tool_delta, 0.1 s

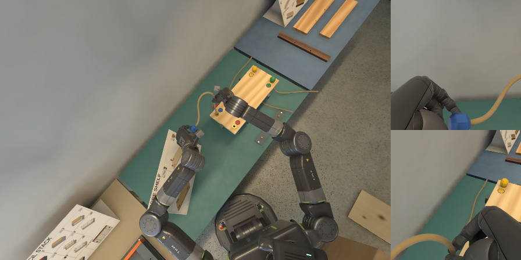R -27 940 471, -63 77 11, 43 22 88, 0, tips 15 37 125, 16 53 126, 6 45 62, -10 43 56, -22 42 51. L -132 912 310, 32 77 56, 87 0 -50, 13, tips 15 -27 124, 15 -65 125, 7 -45 62, -10 -43 56, -22 -42 51. Base. Camera 2162, -12 94 32, 99 13 0

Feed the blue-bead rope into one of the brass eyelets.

R499499502t504528487i506473487m500500501r500500500l501499500 L498499501500500500487t503474491i504525490m500500500r500501500l501501501 B500500500
